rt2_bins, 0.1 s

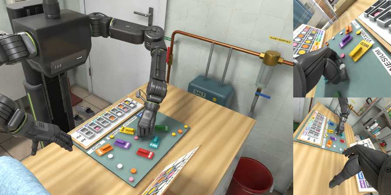R 465 -345 160, 0 0 -100, 50 87 0, 81, tips 13 -10 103, 18 89 104, 3 90 105, -11 90 102, -24 88 86. L 547 5 11, 0 0 -100, -27 96 0, 6, tips 14 -25 90, 15 -52 92, 5 -37 62, -8 -34 55, -18 -33 49. Base. Camera 967 -589 699, -47 68 -57, 80 60 5

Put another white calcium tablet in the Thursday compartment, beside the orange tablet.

0 128 128 128 128 128 128 0 128 128 128 128 128 128 128 128 128 128 128 128 128 128 128 128 128 130 128 128 128 244 128 128 128 128 128 128 128 128 128 128 128 127 128 128 128 128 128 128
